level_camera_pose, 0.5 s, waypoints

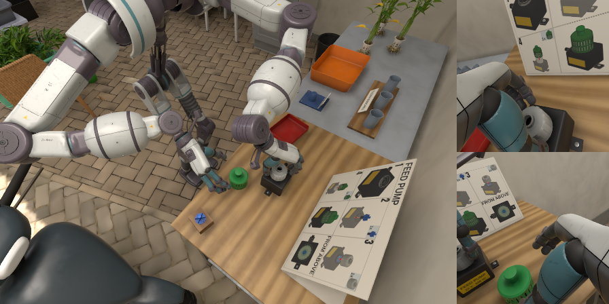R -39 730 417, 68 74 5, 8 0 -100, 108, tips 21 -6 153, 30 122 155, 6 122 154. L 164 722 410, 0 100 1, -100 0 -8, 67, tips 21 -14 153, 30 -102 154, 6 -102 155. Base. Camera 1674, -3 82 57, 100 3 0
R490682354568574505508500400108t500500500i500500500m500500500 L541680352500600501400500492067t500500500i500500500m500500500 B500500500

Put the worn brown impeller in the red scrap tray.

R490683354567574505508500400108t500501500 L540681353500600501442499581066t500499501
